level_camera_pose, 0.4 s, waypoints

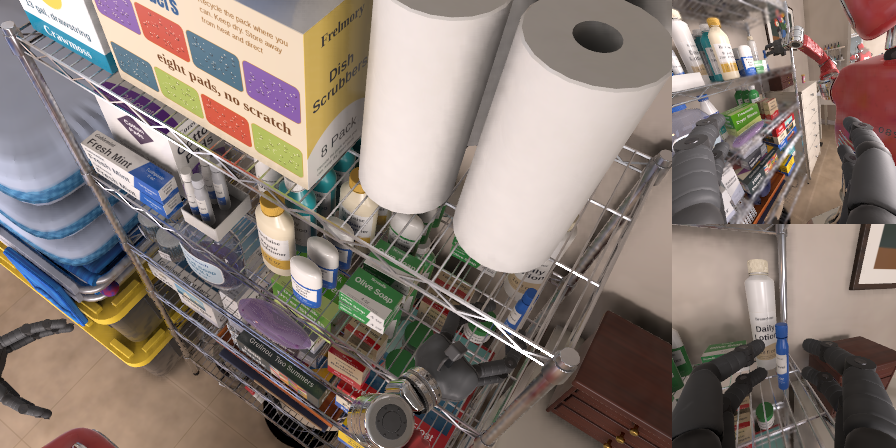R 261 789 344, 79 9 61, 61 0 -79, 41, tips 18 -29 147, 18 29 147, -18 29 147, -18 -29 147. L -471 959 337, 100 7 -6, -7 19 -98, 126, tips 18 74 147, 18 -74 147, -18 -74 147, -18 74 147. Camera 2108, 2 83 56, 100 -2 0
R565697336579509561561500421041t500500500i500500500m500500500r500500500 L382740334600507494493519402126t500500500i500500500m500500500r500500500

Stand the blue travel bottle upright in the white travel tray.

R577698347579509561561499421034t500504499i500497500m500497500r500503500
